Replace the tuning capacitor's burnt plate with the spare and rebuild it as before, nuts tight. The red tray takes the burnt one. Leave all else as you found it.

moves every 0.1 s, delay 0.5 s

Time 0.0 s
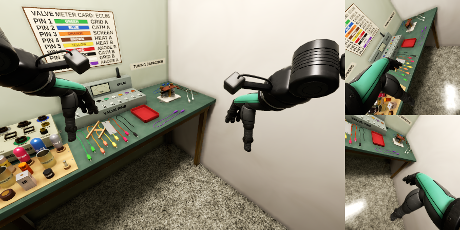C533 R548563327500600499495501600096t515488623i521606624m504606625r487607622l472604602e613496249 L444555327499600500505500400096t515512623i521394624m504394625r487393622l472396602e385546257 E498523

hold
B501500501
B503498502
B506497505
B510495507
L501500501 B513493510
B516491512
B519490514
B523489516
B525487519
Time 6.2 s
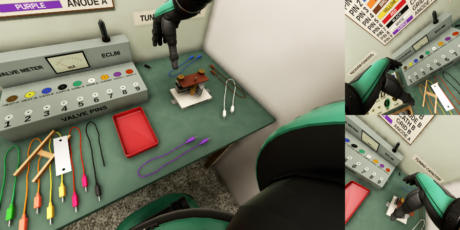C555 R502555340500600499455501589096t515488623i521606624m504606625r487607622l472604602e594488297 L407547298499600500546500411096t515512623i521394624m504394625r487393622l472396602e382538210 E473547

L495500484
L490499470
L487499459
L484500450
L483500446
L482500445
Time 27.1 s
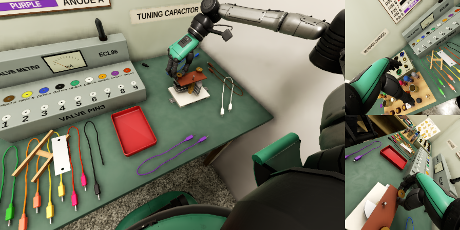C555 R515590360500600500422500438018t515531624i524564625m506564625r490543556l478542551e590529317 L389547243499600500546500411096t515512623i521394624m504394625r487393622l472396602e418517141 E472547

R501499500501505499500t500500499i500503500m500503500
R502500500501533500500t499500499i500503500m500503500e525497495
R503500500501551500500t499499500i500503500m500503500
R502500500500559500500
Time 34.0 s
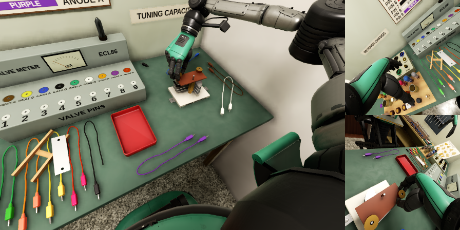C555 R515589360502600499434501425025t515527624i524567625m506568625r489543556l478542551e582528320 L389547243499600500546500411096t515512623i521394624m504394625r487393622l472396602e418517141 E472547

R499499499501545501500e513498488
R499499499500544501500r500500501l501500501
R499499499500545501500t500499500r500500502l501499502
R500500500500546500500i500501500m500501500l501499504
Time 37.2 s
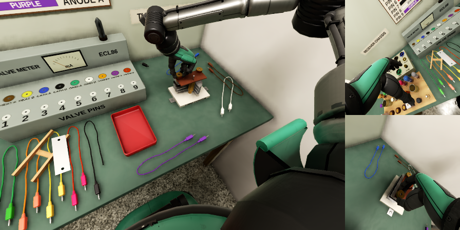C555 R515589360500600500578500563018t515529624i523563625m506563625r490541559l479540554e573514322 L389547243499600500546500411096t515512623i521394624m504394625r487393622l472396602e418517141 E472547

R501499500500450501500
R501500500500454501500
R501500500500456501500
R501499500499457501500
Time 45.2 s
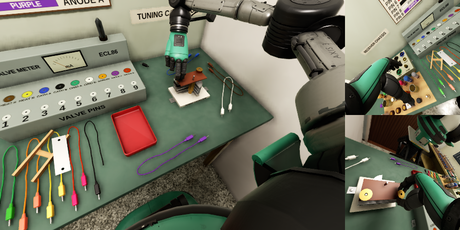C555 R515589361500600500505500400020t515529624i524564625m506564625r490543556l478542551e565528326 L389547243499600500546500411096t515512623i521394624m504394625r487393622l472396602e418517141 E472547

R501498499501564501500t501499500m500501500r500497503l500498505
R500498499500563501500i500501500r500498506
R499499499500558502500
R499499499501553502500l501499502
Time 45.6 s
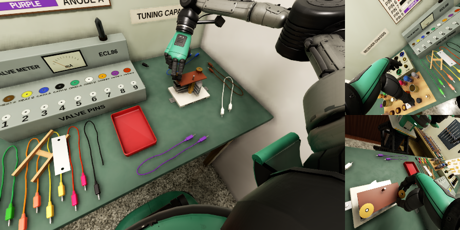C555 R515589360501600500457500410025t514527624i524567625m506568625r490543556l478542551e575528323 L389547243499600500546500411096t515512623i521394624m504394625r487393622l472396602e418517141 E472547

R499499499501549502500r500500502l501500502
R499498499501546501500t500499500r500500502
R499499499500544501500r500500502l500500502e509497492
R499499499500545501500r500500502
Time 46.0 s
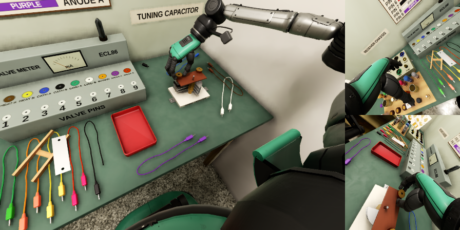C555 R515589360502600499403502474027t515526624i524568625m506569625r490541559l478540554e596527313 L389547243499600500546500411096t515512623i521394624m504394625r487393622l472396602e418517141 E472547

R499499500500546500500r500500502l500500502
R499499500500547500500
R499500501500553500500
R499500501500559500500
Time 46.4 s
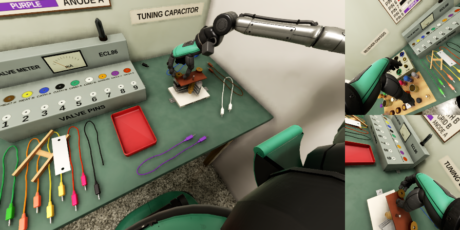C555 R515589360501600499409501542028t515526624i524568625m506569625r490541563l479540557e606528304 L389547243499600500546500411096t515512623i521394624m504394625r487393622l472396602e418517141 E472547

R499500501500563499500
R499500501500564499500e448489533
R499500500500564499500
R500500500500564499500
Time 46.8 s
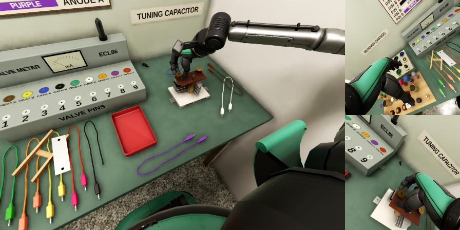C555 R515589360500600499452501588028t515525624i524568625m506569625r490541565l478539559e605527305 L389547243499600500546500411096t515512623i521394624m504394625r487393622l472396602e418517141 E472547

R500501499499563499500e448502519
R499501499498561499500t500501500i500498500m500498500e452493513
R499499499498553499500t500504500i500495500m500495500e457485508
R499498500499543499500e468484503
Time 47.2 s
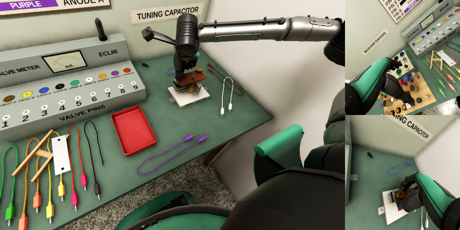C555 R515589360499600500533501595028t515525624i524568625m506569625r490541566l478539559e590524316 L389547243499600500546500411096t515512623i521394624m504394625r487393622l472396602e418517141 E472547

R500498500500527500500t500504500i500496500m500496500e481489501
Rt501500500i500499500m500499500
Rt501505499i499497499m500497499r500500499l500500499
Rt501511497i499496498m500496498r500500497l501500497
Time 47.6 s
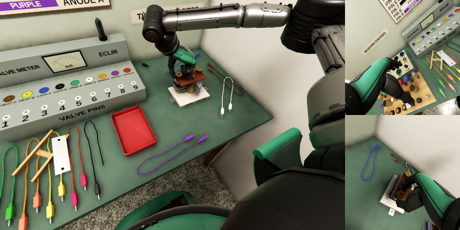C555 R515589360499600501593500537028t515525624i524568625m506568625r490541566l478539559e570522324 L389547243499600500546500411096t515512623i521394624m504394625r487393622l472396602e418517141 E472547

Rt501513496i499495498m500495497
R500500499500494500500t501513497i499494499m499494498r500500497
R500500499500482500500r500500497l501500498
R500499499500468500500i499493498l500500498
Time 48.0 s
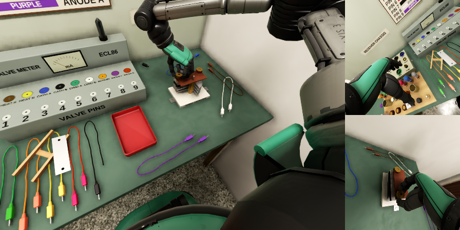C555 R515589360500600501600500496021t515528624i524564626m506564625r490541566l478539559e561518325 L389547243499600500546500411096t515512623i521394624m504394625r487393622l472396602e418517141 E472547

R500499500500456500500t500511497r500500497l500500498e523489494
R500500500500449500500r500500497l500500498
R500500499500446500500
R500500499500445500500r500501498l500501498
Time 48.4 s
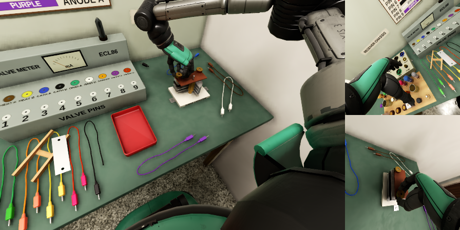C555 R515589360500600500600500501018t515530624i523564625m506563625r490541562l479539556e562518325 L389547243499600500546500411096t515512623i521394624m504394625r487393622l472396602e418517141 E472547

R500500499500445500500
R501499499500445500500
R501500499500444500500t499511497r499501498l500501499e552521474
R501500499500444500500
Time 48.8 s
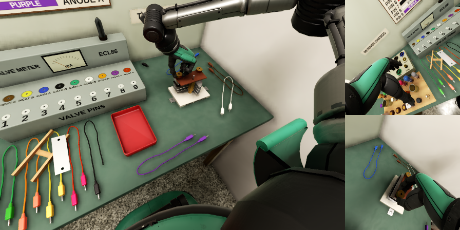C555 R515589360500600500581500559018t516530624i523563625m505563625r491540559l479540554e570514323 L389547243499600500546500411096t515512623i521394624m504394625r487393622l472396602e418517141 E472547

R501500499500445501500
R501499499500447501500
R501500500500451501500
R501500500500455501500
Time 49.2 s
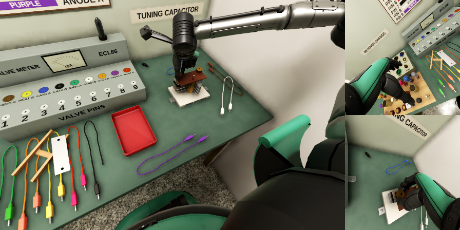C555 R515588360500600499517501599018t516530624i523564625m505563625r491541557l479541552e589517316 L389547243499600500546500411096t515512623i521394624m504394625r487393622l472396602e418517141 E472547

R501500501500460501500
R501499501500466501500
R500499501500479500500
R500499500500491500500
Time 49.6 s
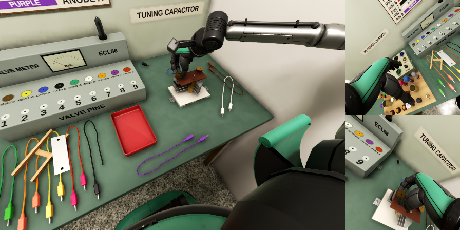C555 R515588359501600500445501583018t514531624i524564625m505564625r490542556l478541551e605525305 L389547243499600500546500411096t515512623i521394624m504394625r487393622l472396602e418517141 E472547

hold
hold
hold
R500497500
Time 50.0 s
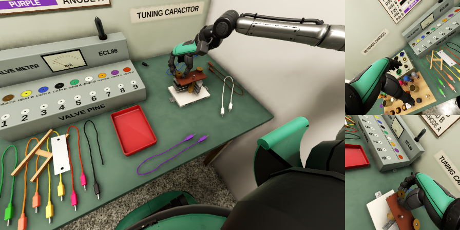C555 R515588360500600500410500544018t514530624i524563625m505564625r490542556l478541551e607526303 L389547243499600500546500411096t515512623i521394624m504394625r487393622l472396602e418517141 E472547

R500494500
R500488500
R500484499500501500500
R498483496500506500500e502495498
R495486492500513500500e502495498
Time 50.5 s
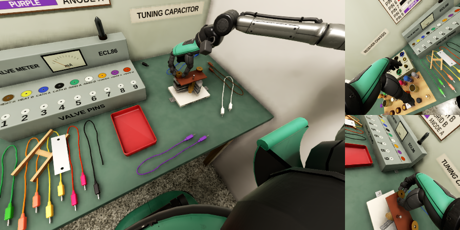C555 R515588360500600500409500541018t514530624i524563625m505564625r490542556l478541551e606526304 L389547243499600500546500411096t515512623i521394624m504394625r487393622l472396602e418517141 E472547

R490492485499522500500
R487500479499530499500
R484505476500535499500
R482510475500538500500
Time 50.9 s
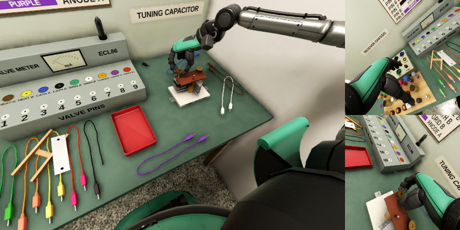C555 R515584360500600500409500541018t514530624i524563625m505564625r490542556l478541551e607526303 L389547243499600500546500411096t515512623i521394624m504394625r487393622l472396602e418517141 E472547

R482514475500540501500e473488523
R482517475500540501500e462485529
R482521475501540500500e450487532
R483527475500539500500e441492533
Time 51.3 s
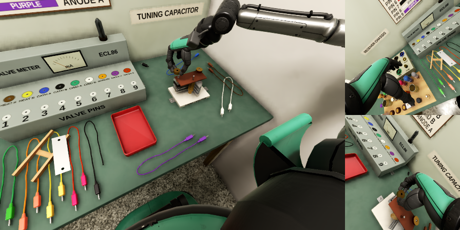C555 R512581355501600499424501565018t514530624i524563625m505564625r490542556l478541551e607525303 L389547243499600500546500411096t515512623i521394624m504394625r487393622l472396602e418517141 E472547

R483533476500537500500
R485538479500533500500
R490539484500523500500
R495532492500513500500
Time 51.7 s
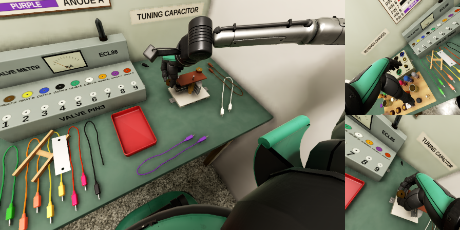C555 R505587344500600499468501595018t514530624i524563625m505564625r490542556l478541551e598521311 L389547243499600500546500411096t515512623i521394624m504394625r487393622l472396602e418517141 E472547

R499524497499506500500e486510504
R501517499
R500509500
R500503500
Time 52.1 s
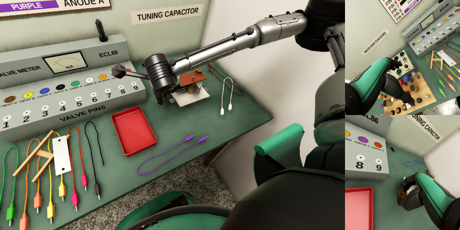C555 R499600335500600500518500598018t514530624i524563625m505564625r490542556l478541551e574522323 L389548243499600500546500411096t515512623i521394624m504394625r487393622l472396602e418517141 E472547

hold
hold
Rt501506499i500497500m500497499
R500500500t500501500i500499500m500499500
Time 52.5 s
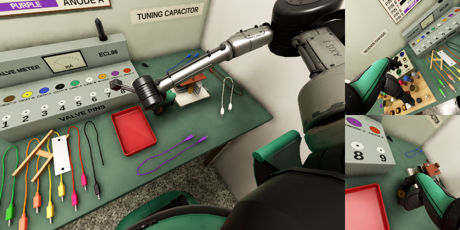C555 R497610332500600500530500595018t514530624i524563625m505564625r490542556l478541551e566526325 L389547243499600500546500411096t515512623i521394624m504394625r487393622l472396602e418517141 E472547

Rt500499500i500501500m500501500
Rt500499500i500502500m500502500
R500499500t500498500i500503500m500503500
Rt500498500i500503500m500503500
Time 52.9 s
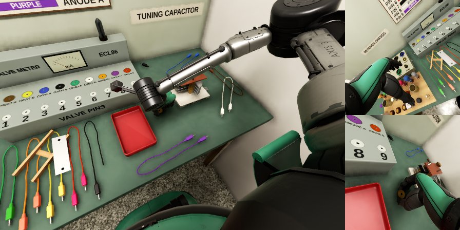C555 R497611333500600499530501596018t514530624i524563625m505564625r490542556l478541551e566527325 L389547243499600500546500411096t515512623i521394624m504394625r487393622l472396602e418517141 E472547

hold
Rt501498500m500502500r500500503l500499502
Ri500501500r500499503l501498505
R500495500m501501500r500498507l500499504
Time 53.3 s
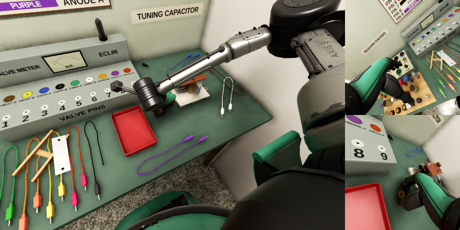C555 R497611333500600499530501596022t514528624i524565625m506566625r490542556l478541551e566527325 L389547243499600500546500411096t515512623i521394624m504394625r487393622l472396602e418517141 E472547

R500486500r500499505
R503475502500502500500l500500502
R506465506500506500500r500500502e511484496
R511462511500510500500r500500502e513483495
R515466516500515500500r500500502l501500502e512485495
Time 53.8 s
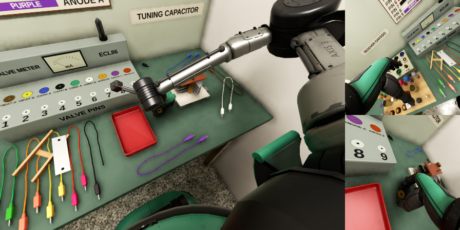C555 R497611333500600499530501596028t514526624i524568625m506569626r490541559l478540554e566527325 L389547243499600500546500411096t515512623i521394624m504394625r487393622l472396602e418517141 E472547

R519474518500518500500r500500502
R519477520500519500500
R520482519500519500500l500500501
R520485519500519500500l500499501
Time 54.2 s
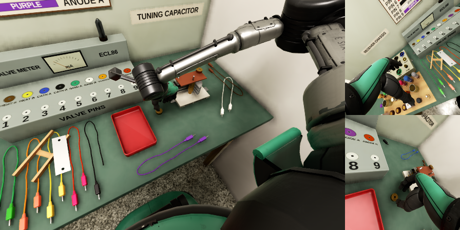C555 R499601334500600500534500594028t514525624i524568625m507569626r490540564l478540557e569524325 L389548243499600500546500411096t515512623i521394624m504394625r487393622l472396602e418518141 E472547

R520487519500519499500
R519489519500519499500
R519490519500519500500
R519491519500519500500
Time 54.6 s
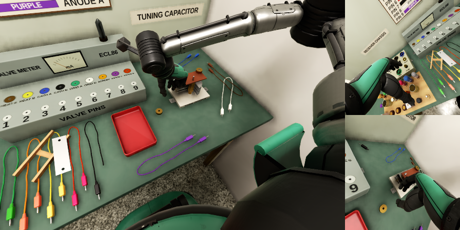C555 R506590342500600500556501583028t514525624i524568625m507569626r490540566l479540559e574519323 L389548243499600500546500411096t515512623i521394624m504394625r487393622l472396602e418517141 E472547

R520492519500519500500e502498499
R520493520501518499500e501496499
R520495520501518499500
R519495519500519500500
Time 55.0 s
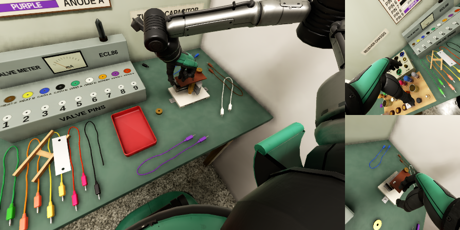C555 R514585349500600500576500565028t514525624i524568625m507569626r490540566l478539560e577519322 L389548243499600500546500411096t515512623i521394624m504394625r487393622l472396602e418517141 E472547

R519498518500519500500e498495500
R519499519500519500500e496493500
R519500519500518500500
R519503518500518500500
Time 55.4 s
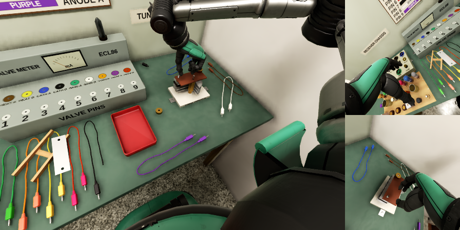C555 R522581357500600500590500543028t514525624i524568625m507569626r490540566l478539560e578518321 L389547243499600500546500411096t515512623i521394624m504394625r487393622l472396602e418517141 E472547

R517508516501516500500
R513514513501512500500
R508516508500507500500
R503516503
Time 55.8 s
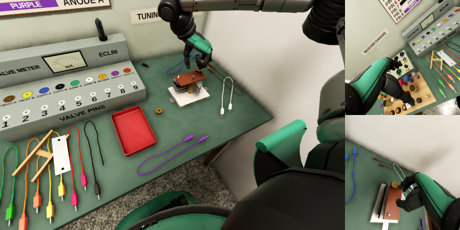C555 R529581365500600500598500518028t514525624i524568625m507569626r490540566l478539560e578517321 L389547243499600500546500411096t515512623i521394624m504394625r487393622l472396602e418517141 E472547

R500512500500501499500
R500509500
R500505500
hold
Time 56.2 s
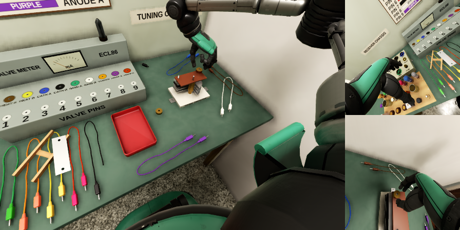C555 R535585371500600500600500498028t514525624i524568625m507569626r490540566l478539560e576519322 L389548243499600500546500411096t515512623i521394624m504394625r487393622l472396602e418517141 E472547

hold
hold
R500500500500500501500t501505500i500495500m500495500
hold
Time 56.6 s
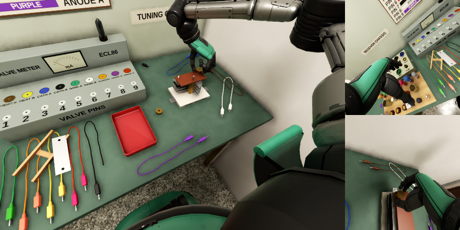C555 R536590372501600500600499496028t514525624i524568625m507569626r490540566l478539560e575522323 L389548243499600500546500411096t515512623i521394624m504394625r487393622l472396602e418517141 E472547

Ri500495500m500495500
Rt500504499i499499499m500499499
Rt501509497i499497498m500497498r500500497l501501498
Rt501513496i499495498m499495497
Rr500500497l501501497
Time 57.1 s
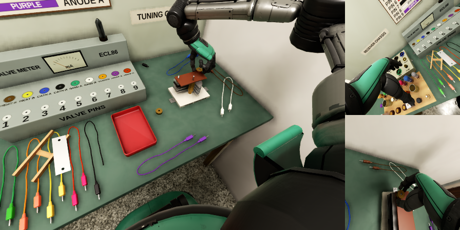C555 R536590372500600500600500496024t515527624i524566625m507567625r490540566l478539560e575522323 L389548243499600500546500411096t515512623i521394624m504394625r487393622l472396602e418517141 E472547

R500499499500492500500i499494499r500500497
R501499499501478500500r500500497l500500498e513494495
R501499499501462500500r500500497l500500498
R501499499500450500500t500511497r500500497l500500498
R501499500500442500500e543499479
R501499500500438500500t498511497i499494498m501496499r500501497l500501498
